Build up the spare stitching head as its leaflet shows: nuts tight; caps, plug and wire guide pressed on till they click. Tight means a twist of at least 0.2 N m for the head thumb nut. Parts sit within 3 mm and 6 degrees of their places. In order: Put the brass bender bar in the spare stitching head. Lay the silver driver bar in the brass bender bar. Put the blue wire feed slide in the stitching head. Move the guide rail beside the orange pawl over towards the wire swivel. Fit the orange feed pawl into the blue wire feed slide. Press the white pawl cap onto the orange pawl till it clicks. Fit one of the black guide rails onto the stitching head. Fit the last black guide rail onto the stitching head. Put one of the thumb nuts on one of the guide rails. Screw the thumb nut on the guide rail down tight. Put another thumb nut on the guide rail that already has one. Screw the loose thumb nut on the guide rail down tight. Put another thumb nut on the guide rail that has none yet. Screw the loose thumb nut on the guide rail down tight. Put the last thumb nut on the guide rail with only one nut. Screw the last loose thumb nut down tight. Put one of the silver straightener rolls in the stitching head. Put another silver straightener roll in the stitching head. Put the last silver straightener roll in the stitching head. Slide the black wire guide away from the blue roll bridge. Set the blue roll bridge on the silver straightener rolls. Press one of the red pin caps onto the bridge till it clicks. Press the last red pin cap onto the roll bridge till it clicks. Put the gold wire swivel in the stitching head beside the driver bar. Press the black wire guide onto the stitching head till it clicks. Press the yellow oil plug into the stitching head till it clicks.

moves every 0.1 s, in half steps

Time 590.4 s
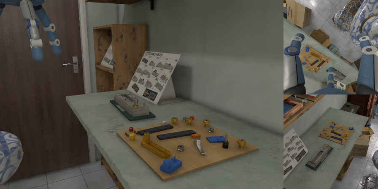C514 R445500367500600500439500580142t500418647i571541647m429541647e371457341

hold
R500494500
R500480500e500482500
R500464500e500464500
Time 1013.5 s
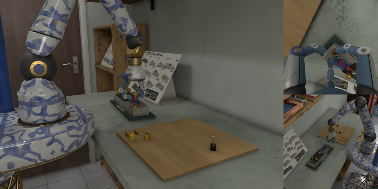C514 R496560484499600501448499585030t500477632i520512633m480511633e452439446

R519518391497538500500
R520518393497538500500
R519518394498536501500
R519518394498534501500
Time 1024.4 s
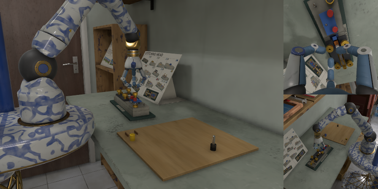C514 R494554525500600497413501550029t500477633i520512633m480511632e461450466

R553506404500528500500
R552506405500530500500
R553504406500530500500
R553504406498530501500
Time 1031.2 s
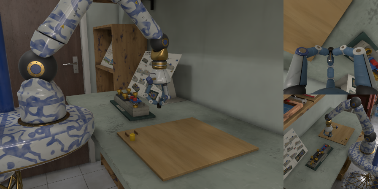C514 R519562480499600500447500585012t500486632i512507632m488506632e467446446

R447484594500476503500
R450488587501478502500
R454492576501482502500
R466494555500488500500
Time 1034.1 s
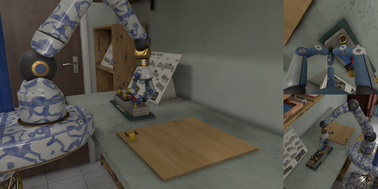C514 R505562501501600495433504574012t500485632i513506632m488506632e462447457

hold
hold
hold
R500502500498500497500
R498504501494500495500
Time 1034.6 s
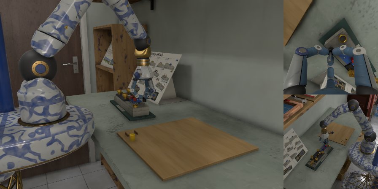C514 R505562501502600495433505574012t500485632i513506632m488506632e462446457

R498506501
R498508501
R499510498
R499510498
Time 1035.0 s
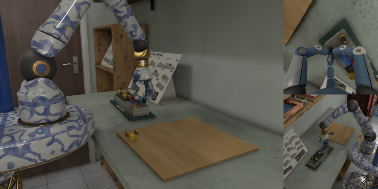C514 R505564501504600493433508574012t500485632i513506632m488506632e462447459

R500506500
hold
R500500500
hold
Rt500510493i488492491m511491490
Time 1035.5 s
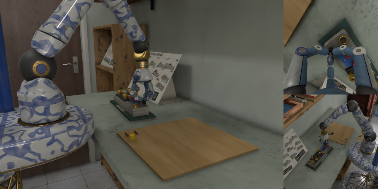C514 R505565501504600493433508574012t500485632i513506632m488506632e462448459

R500504500t500515489i482489484m518488483
R500510500t500516488i481488483m519487482
R500514500
R500512500
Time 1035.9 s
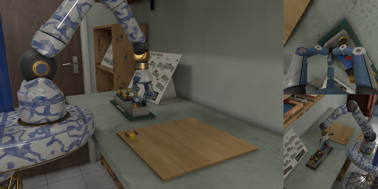C514 R505567501504600492433508574012t500485632i513506632m488506632e463448460

R500512500
R500518500
R500520500
R500520500t500517488i479489482m520489482
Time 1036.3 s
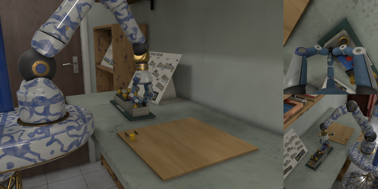C514 R505567501504600493433508574012t500485632i513506631m488506631e463448460

hold
R501520502
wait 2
R500508500
R500498500
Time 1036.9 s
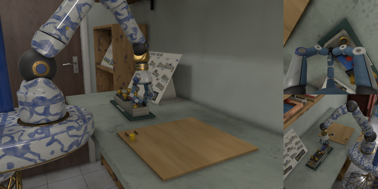C514 R505567501504600493433508574012t500485632i513506632m488506631e463448460

R502494499
R500492500
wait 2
R500496500t500509494i488494491m511493491
R500500500t500501500i499500500m501500500
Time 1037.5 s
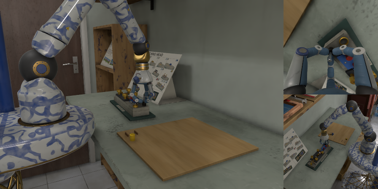C514 R505567501504600493433508574012t500486633i513506633m488507632e463448459

Rt500499500i501500500m499500500
Rt500498500i502501500m498501500
Rt500497500
Rt500497500i503502500m497502500
R500500500t500495500i504503500m496503500
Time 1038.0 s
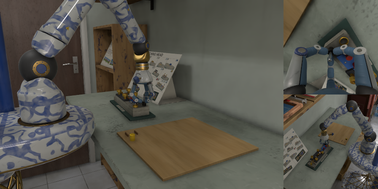C514 R505567501504600493433508574016t500483633i515507633m486508632e463448459

Rm496502500
hold
hold
hold
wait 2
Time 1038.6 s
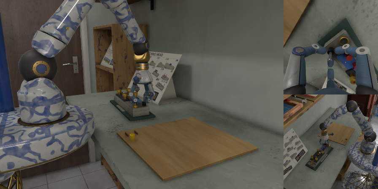C514 R505567501504600493433508574025t500479633i518510633m483510632e463448459

R500480500
R499458496500504500500t500498499i502501500m498502500
R497434482502512499500i502502500
R493426463502522499500t500498500
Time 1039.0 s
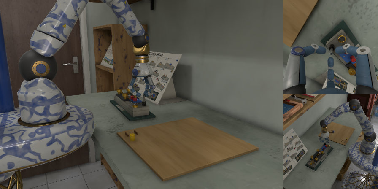C514 R504556499504600493438508578028t500478632i519511633m481511632e459445456

R489446434503532500500i501501500m499501500
R485476409504538502500
R482502399504542502500
R481518397503544500500
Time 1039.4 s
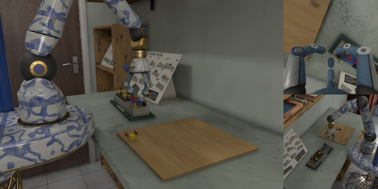C514 R501552480502600496462505593030t500477633i520512633m481512632e450438446

R481526397503546500500
R481526397504546502500
R481524397504546502500
R481526397503546500500
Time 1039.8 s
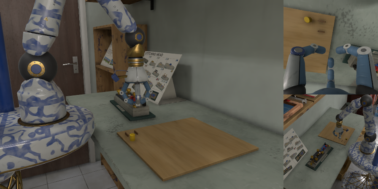C514 R497558458501600499496502600030t500477633i520512633m481512632e445435439

R481528397501542502500
R482528401501538502500
R483530413501532502500
R487534428500526503500
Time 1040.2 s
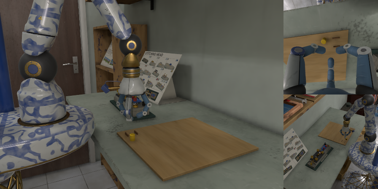C514 R493564438499600500522500597030t500477633i520512633m481512632e445435434

R491532454498516501500
R496528478500508500500
R498520494
R500514500
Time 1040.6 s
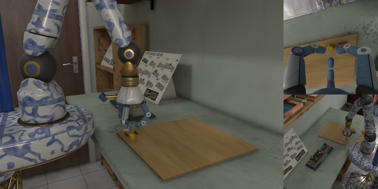C514 R493570434499600501528500596030t500477633i520512633m481512632e451436432

hold
R500502500
hold
hold
R503504500
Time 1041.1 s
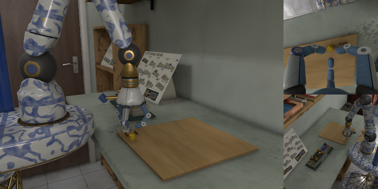C514 R493571434499600500528500596030t500477633i520512633m481512632e451437432

R504508499498500501500
R506510498
R506510498
R504516499
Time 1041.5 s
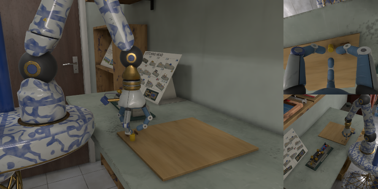C514 R494573433499600500528501596030t500477633i520512633m481512632e454438433

R500522500
R500520500
R500516500t500504500i498498500m502498500
R500510500t500506500i496497500m504497500
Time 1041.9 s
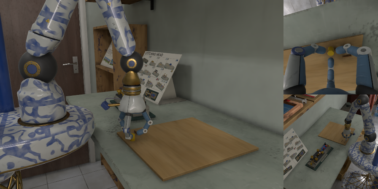C514 R494577433499600500528501596027t500479633i519511633m481511632e459440433

R500506500
Rt500504500i495498500m504498500
Rt500504500i495498500m504498500
Ri495498500m504498500
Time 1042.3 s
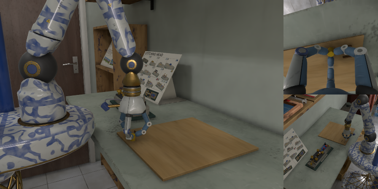C514 R494578433499600500528501596016t500484633i514508633m486508632e460440433

Rt500504500i495497500m504498501
Rt500501499i498499499m502499499
Rt500504496i494496495m505497495
Rt500506494i490494492m509494492
Rt500507494i490494491m510494492
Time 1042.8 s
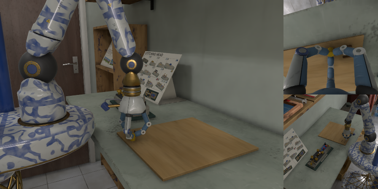C514 R494578433499600500528501596013t500486632i512507632m487507632e460440433

Rt500506496i490494493m509495494
hold
hold
R500490500
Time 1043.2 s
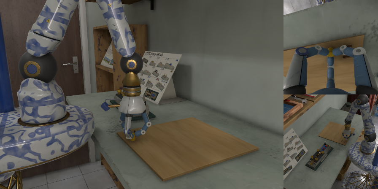C514 R494578433499600500528501596012t500486632i512507632m487507631e460440433

R500480503
R500466517500498500500
R501458539500492500500
R504460569500482500500
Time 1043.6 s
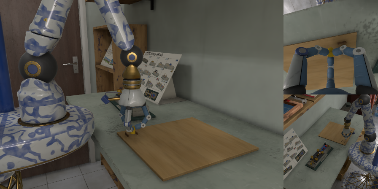C514 R494571437499600499525501597012t500486632i512507632m487507631e453437434

R504464594500474500500
R504470606500470500500
R504474609500468500500
R504476609501464502500
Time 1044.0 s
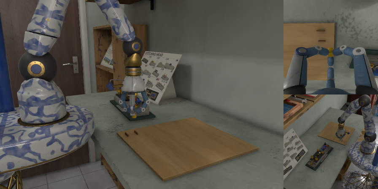C514 R495564459499600498504502600012t500486632i512507632m487507631e449436440

R505476611503464500500
R506476610503466500500e505508536
R505478608501468502500e510510540
R503484602500472500500
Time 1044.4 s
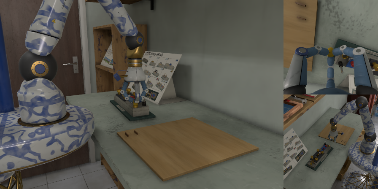C514 R496559482499600498479501598012t500486632i512507632m487507631e450438448

R504494589502478499500
R502508560503484500500
R501518532503492500500
R501518512
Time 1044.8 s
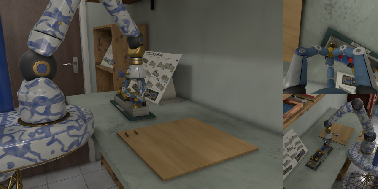C514 R496560496499600499467501594012t500486632i512507632m487507631e454441454

R500514503
hold
hold
hold
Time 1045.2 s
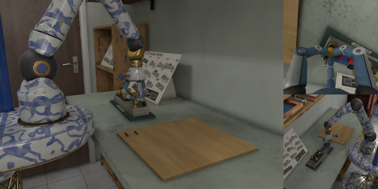C514 R496562497499600499467500595012t500486632i512507632m487507631e455442455

R497504500500498497500
R494508499504498495500
R493508500504500495500
R493506500504500495500
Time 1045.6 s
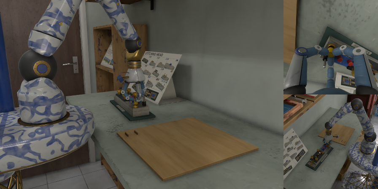C514 R495564497502600501467500594012t500486632i512507632m487507631e454442455

R496508501
R499508498
R500510500
R500510500
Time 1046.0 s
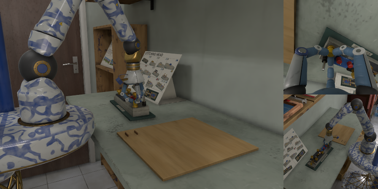C514 R495565497503600502466499594012t500486631i512507632m487507631e454442455

Rt500506497m510494493
hold
hold
R500508500t500510494i486492489m514492489
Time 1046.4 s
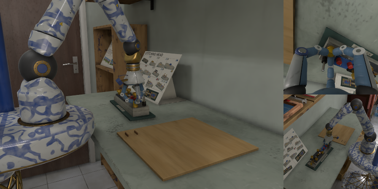C514 R495566497503600502466499594012t500486632i512507632m487507631e455442456

R500512500t500512493i483490486m517490487
R500516500i483490486m517490487
R500518500
R500518500
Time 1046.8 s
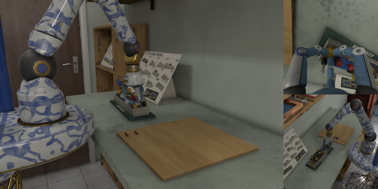C514 R495568497503600502466499594012t500486631i512507631m487507631e456443457

R499514498
hold
Rt500513492
R499514498
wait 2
R500506500
R500500500
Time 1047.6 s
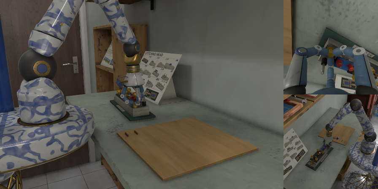C514 R495568497503600502466499594012t500486631i512507631m487507631e456443457

R500498500
R502496499
hold
hold
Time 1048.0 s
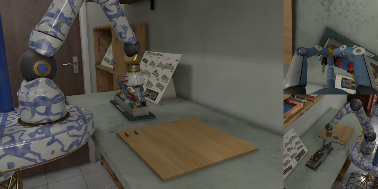C514 R495567497503600501466500594012t500486632i512507632m487507632e455443456

R500496500
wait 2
R500500500t500510493i486492489m514492489
R500502500t500503498i495497497m505497497
Rt500499500i501500500m499500500
Ri501501500m499501500
Rt500498500i502501500m498501500
Rt500498500i502501500m498501500
Rt500495500i504502500m496502500
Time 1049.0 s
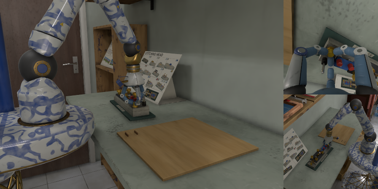C514 R495568497503600502466500594017t500483632i514508632m485508632e456443456

Ri503502500
Rm498501500
hold
hold
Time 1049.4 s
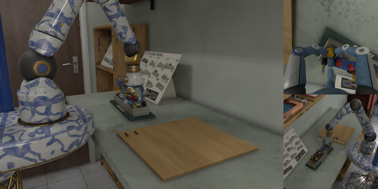C514 R495568497503600502466500594024t500479632i517510632m482510632e456443456

R499482498i501500500
R499462498t500497500i503502500m497502500
R492438496t500492500i508504500m493505500
R484424492t500487502i512507503m488507503
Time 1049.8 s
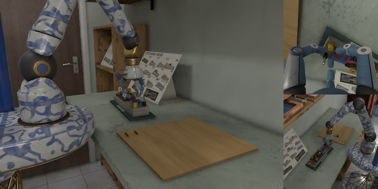C514 R494558496503600502466499594034t500474632i521512632m479512632e451440453

R478426487t500486507i513508508m487508508
R475438486t500491506i510506507
R480456490i505503504
R485470493
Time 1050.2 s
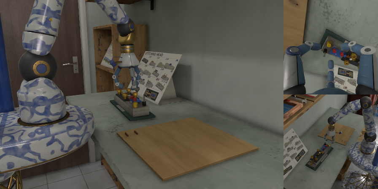C514 R489546494503600502466499594059t500463639i532519639m467519640e441435446

R492482496
R496488498t500499500
Rt500499500
hold
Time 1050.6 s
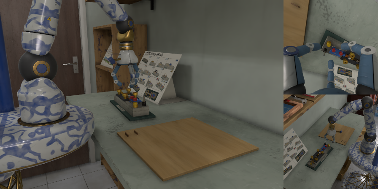C514 R488544493503600502466499594059t500463639i533519639m467519640e439434444

Rt500499501
hold
hold
hold
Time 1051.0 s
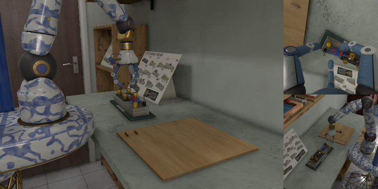C514 R488544493503600502466499594060t500462640i533519639m467519640e439434444

hold
hold
hold
hold
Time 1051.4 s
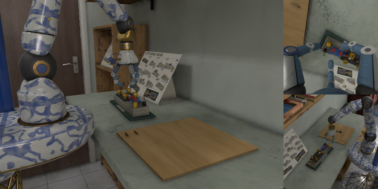C514 R488544493503600502466499594060t500462640i533519639m467519640e439434444

done
